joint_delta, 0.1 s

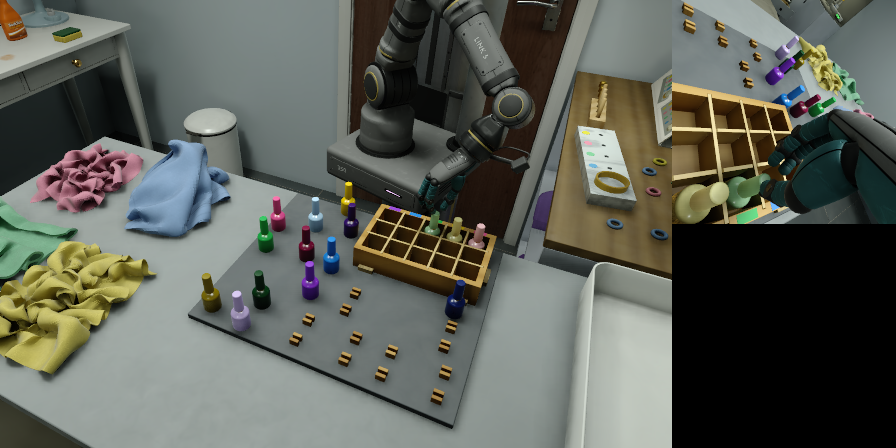R joints -66 12 4 116 -40 72 124, 274 275 895, 1 -5 -100, 82 -57 3, 14, tips 13 27 104, 20 53 105, 6 55 105. Torso joints 472. Base. Camera 948 589 1439, -59 -50 -64, -65 76 1

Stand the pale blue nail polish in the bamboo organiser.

R517445492508507521450509t500494500i500505500m500502500 B500500500
